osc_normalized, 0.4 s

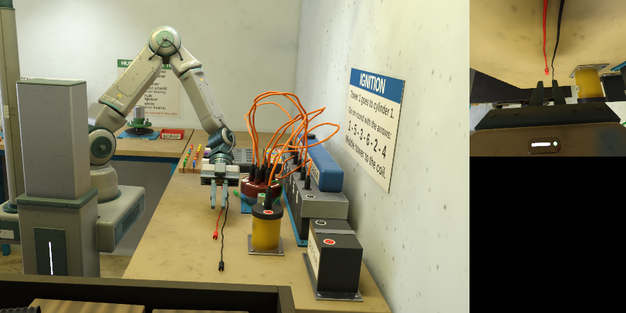R -10 -392 67, -76 -7 -64, 10 -100 -1, 17. Base. Camera -1145 -524 512, 96 8 -26, 9 -99 4

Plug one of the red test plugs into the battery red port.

[-0.044, -0.004, -0.032, 0.000, 0.000, 0.000, 0.69, 0.000, 0.000, 0.000]
